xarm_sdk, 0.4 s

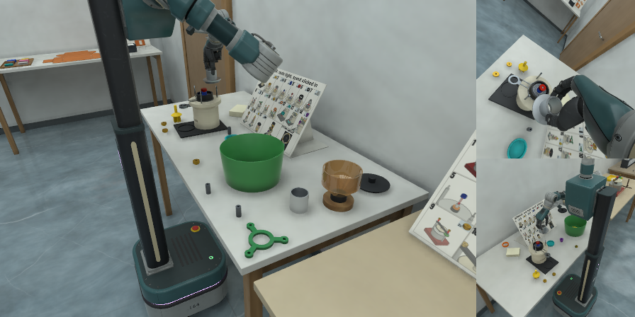R 284 128 1026, -1 -2 -100, 12 99 -2, 36, tips 15 20 124, 24 71 126, 6 71 125, -10 43 56, -22 42 51. Base. Camera -179 -1136 1333, 36 80 -48, 90 -43 -4
arm.set_servo_cartesian([284.4, 128.0, 1026.4, -178.7, -0.2, 173.2])
arm.set_gripper_position(322)
arm.move_thumb(15.0, 19.7, 124.2)
arm.move_index(24.1, 70.9, 125.6)
arm.move_middle(5.8, 71.2, 124.7)
arm.move_ring(-9.8, 42.5, 55.8)
arm.move_little(-21.9, 41.7, 50.8)
base.move(0.0, 0.0, 0.0)

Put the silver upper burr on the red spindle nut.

arm.set_servo_cartesian([279.0, 210.7, 1009.4, -179.1, -0.4, 180.3])
arm.set_gripper_position(194)
arm.move_thumb(16.8, 40.6, 119.3)
arm.move_index(22.6, 60.4, 122.7)
arm.move_middle(5.5, 62.8, 121.9)
arm.move_ring(-9.9, 42.7, 55.5)
arm.move_little(-21.5, 41.6, 51.0)
